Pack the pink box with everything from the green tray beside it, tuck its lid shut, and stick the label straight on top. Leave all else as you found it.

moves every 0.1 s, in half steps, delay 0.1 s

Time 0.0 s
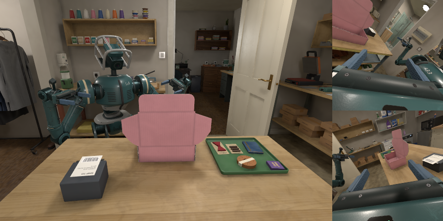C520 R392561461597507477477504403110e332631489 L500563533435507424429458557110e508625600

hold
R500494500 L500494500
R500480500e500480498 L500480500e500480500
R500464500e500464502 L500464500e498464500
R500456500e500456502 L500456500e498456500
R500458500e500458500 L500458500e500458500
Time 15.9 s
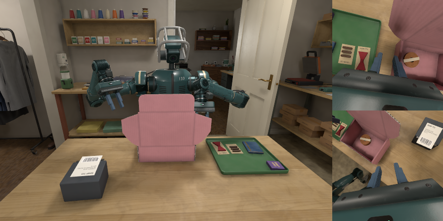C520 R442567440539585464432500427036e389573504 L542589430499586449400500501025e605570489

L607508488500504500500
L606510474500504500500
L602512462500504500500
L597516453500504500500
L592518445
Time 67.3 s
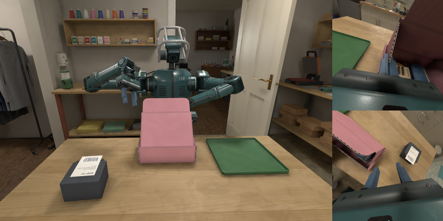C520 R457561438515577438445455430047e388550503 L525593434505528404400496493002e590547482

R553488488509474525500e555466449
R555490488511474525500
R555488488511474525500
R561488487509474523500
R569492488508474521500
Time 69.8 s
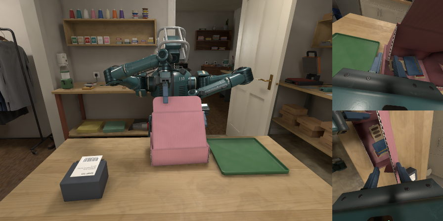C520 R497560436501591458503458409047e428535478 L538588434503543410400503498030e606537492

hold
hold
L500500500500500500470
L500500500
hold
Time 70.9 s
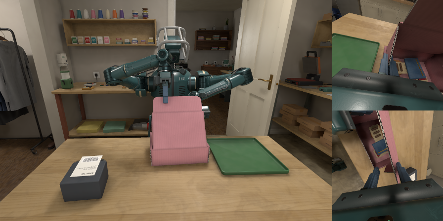C520 R497560436501591458503458409047e428535478 L538589431504543410400503497002e605537491

R507448509e512452515 L496508502490496503500
R524440497500498500500e528448513 L496510504488494503500
R538452480500494500500e547466503 L496510504488494503500
R550478460500492500500 L496510502488496503500
R553504450500492498500 L496510502488496503500
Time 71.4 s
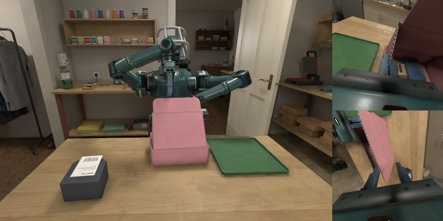C520 R503548433502591458506458409047e434527480 L538591432507534406400500493002e603541489

R540534463
R522556485
R507556511498498500500
R499546528
R496542533
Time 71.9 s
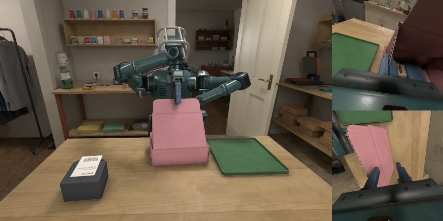C520 R510559429504591458509458410047e441531477 L537592432508531405400499491002e601543487

R498550532
R499556522506500501500
R499558510508500501500
R500556498514500502500
R501552490518500502500
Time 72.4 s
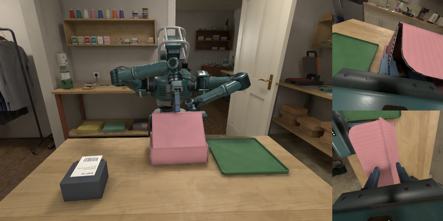C520 R510570434504591460509460409046e437536476 L537592433507529405400498492002e601544487

R502546482520500502500
R501538478520500502500
R501530478518500502500
R502524480516500502500
hold
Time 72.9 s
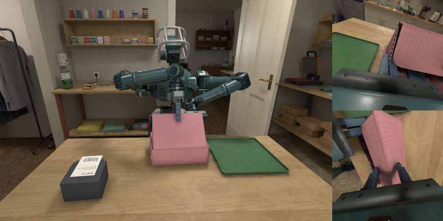C520 R510578430503597476509476403048e442541474 L538592432508531405400499491002e601543487

R499514494
R500512496502500500497
R500510496502500500492
hold
hold
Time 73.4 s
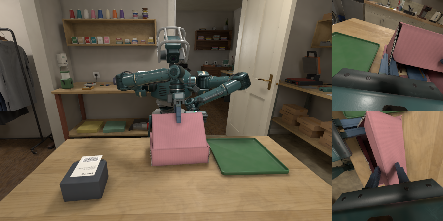C520 R511579428502598478509478403042e444541474 L538592432508531405400499491002e601543487

hold
hold
R498512502502500502496
R498512502502500502509
hold
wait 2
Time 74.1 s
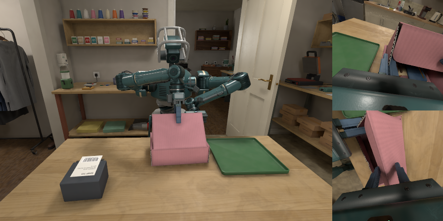C520 R511579428502597478509478403042e444541474 L537592432508531405400499491002e601543487

R500500500500500500500 L500500500500500500500
hold
hold
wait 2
L500500500500500500512
hold
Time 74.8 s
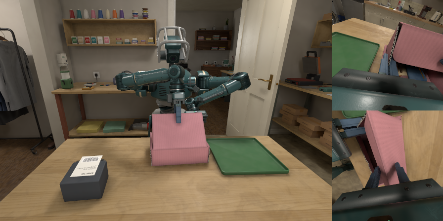C520 R511579428502597478509477403042e444541474 L537592432508531405400499491002e601543487

hold
R500502500
L498502502
L500504518
L500508538
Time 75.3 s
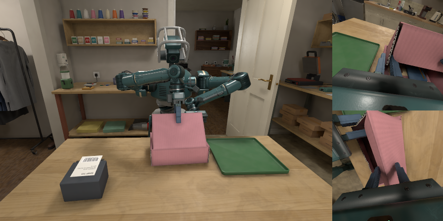C520 R511579428502597478509478403042e444541474 L537592432508531405400499491014e601543487

L500506554
L497504561e491502495
L513502547e500488504
L539500524e520464520
L560494493498500500500e526432535
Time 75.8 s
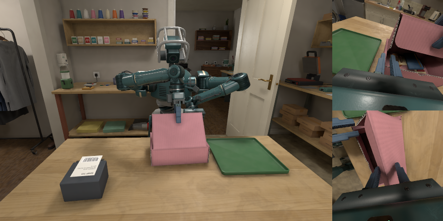C520 R511579428502597478509477403042e444541474 L538594445508531405400499491014e601543487

R500502500 L567488470498500500512e513404545
R500508504494500499500 L549488470506506497500e516416549
R499514510486500498500 L522490481511514495500e535460546
R499520512482500498500 L509492487517522492500e560496552
R500520514480500498500 L507490487521526492500e571510558
